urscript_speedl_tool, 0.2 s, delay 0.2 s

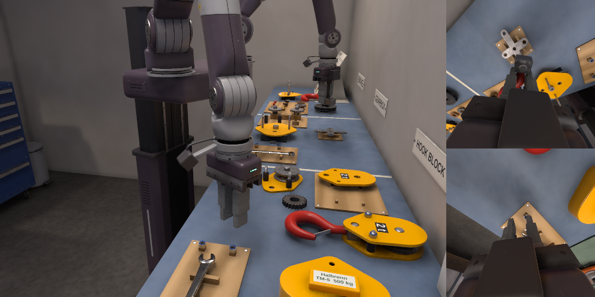R 15 324 528, 0 100 0, 66 0 -75, 25. L 384 253 1233, 1 100 -1, -85 1 -53, 20. Base. Camera 1301, -1 34 94, 100 2 0

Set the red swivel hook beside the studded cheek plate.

speedl(in_tool([-0.008, 0.008, 0.031, 0.00, 0.00, -0.01]), a=5) # right
rq_move(187) # right
speedl(in_tool([0.047, 0.208, -0.003, -0.01, 0.00, -0.72]), a=5) # left
rq_move(255) # left
set_base([0.000, 0.000, 0.00])
